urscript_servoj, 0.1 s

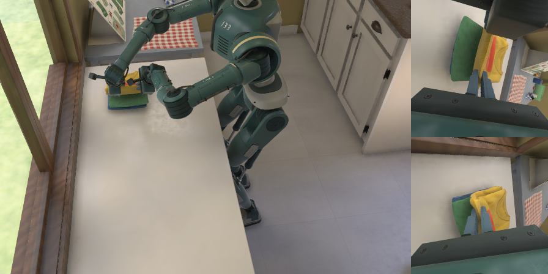R joints 83 -8 -110 43 -109 97 52, 575 -82 870, 13 -60 -79, -3 -80 60, 8. L joints 79 22 -103 103 48 -40 105, 464 -75 868, 36 -57 -74, -3 -80 60, 7. Torso joints 388. Base. Camera 437 1394 2053, -12 -68 -72, -98 18 0
servoj([1.4541, -0.1423, -1.9145, 0.7472, -1.9106, 1.7004, 0.9134]) # right
rq_move(237) # right
servoj([1.3786, 0.3872, -1.8052, 1.7929, 0.8456, -0.6907, 1.8288]) # left
rq_move(238) # left
set_torso([0.388])
set_base([0.000, 0.000, 0.0000])

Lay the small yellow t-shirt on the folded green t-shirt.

servoj([1.4208, -0.1815, -1.9279, 0.6771, -1.9214, 1.6814, 0.8956]) # right
rq_move(243) # right
servoj([1.3493, 0.3981, -1.8143, 1.7814, 0.8131, -0.6629, 1.8306]) # left
rq_move(243) # left
